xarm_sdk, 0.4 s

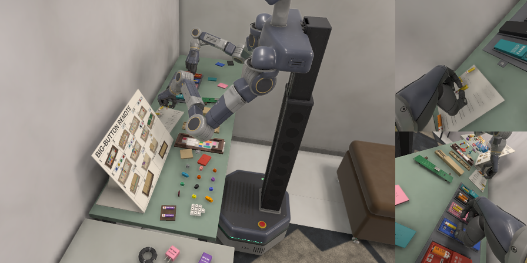R 462 -404 71, 0 0 -100, 0 100 0, 4, tips 18 33 107, 18 61 108, 6 44 74, -10 40 66, -21 39 60. L 527 -14 58, -4 1 -100, -97 25 4, 0, tips 18 -35 106, 19 -56 108, 6 -45 65, -10 -42 57, -22 -41 52. Base. Camera 164 1177 915, 13 -76 -63, -98 -19 3
right.set_servo_cartesian([462.0, -404.4, 70.6, -180.0, 0.2, 179.9])
right.set_gripper_position(37)
right.move_thumb(17.6, 33.0, 106.6)
right.move_index(18.1, 60.7, 108.0)
right.move_middle(6.2, 43.8, 74.0)
right.move_ring(-9.9, 40.3, 66.0)
right.move_little(-21.0, 38.8, 59.6)
left.set_servo_cartesian([526.8, -14.3, 58.1, 177.9, -0.2, -104.6])
left.set_gripper_position(0)
left.move_thumb(17.7, -35.2, 106.1)
left.move_index(19.0, -55.9, 107.7)
left.move_middle(6.3, -44.5, 64.9)
left.move_ring(-9.9, -42.0, 57.3)
left.move_little(-21.9, -41.3, 52.0)
base.move(0.0, 0.0, 0.0)

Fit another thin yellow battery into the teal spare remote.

right.set_servo_cartesian([462.1, -404.4, 70.5, -180.0, 0.2, 179.9])
right.set_gripper_position(34)
right.move_thumb(17.6, 33.1, 106.6)
right.move_index(18.6, 60.8, 107.7)
right.move_middle(6.1, 44.1, 73.4)
right.move_ring(-10.0, 40.5, 65.6)
right.move_little(-21.1, 39.2, 59.2)
left.set_servo_cartesian([511.8, -55.4, 65.5, 180.5, -0.2, -121.5])
left.move_thumb(18.2, -39.1, 104.2)
left.move_index(19.5, -52.1, 105.8)
left.move_middle(6.3, -44.5, 64.8)
left.move_ring(-9.9, -42.5, 57.2)
left.move_little(-21.6, -41.5, 51.8)
base.move(-0.1, 0.0, 0.0)
